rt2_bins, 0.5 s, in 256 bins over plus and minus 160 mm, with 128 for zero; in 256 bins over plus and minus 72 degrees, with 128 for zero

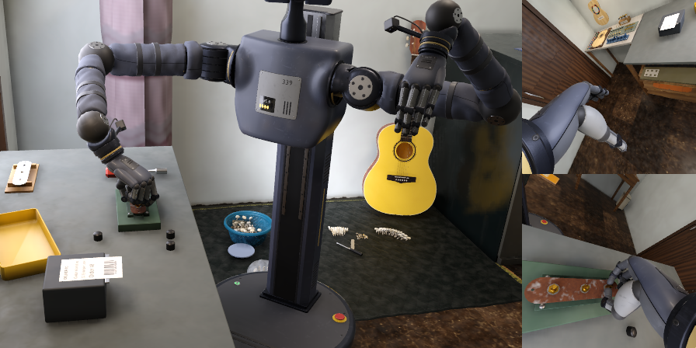R 506 -174 39, 1 0 -100, -20 98 0, 1, tips 18 34 107, 19 57 108, 7 45 63, -10 42 56, -22 42 51. L 373 410 346, 0 0 -100, -100 0 0, 96, tips 15 12 123, 21 -106 124, 4 -106 125, -13 -107 122, -28 -104 102. Camera 1607 669 740, -83 -39 -40, -45 89 6

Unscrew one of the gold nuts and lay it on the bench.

0 125 128 129 128 128 230 255 128 128 128 128 128 128 128 128 128 128 128 128 128 128 128 128 128 128 128 128 128 0 128 128 128 128 128 128 128 128 128 128 128 128 128 128 128
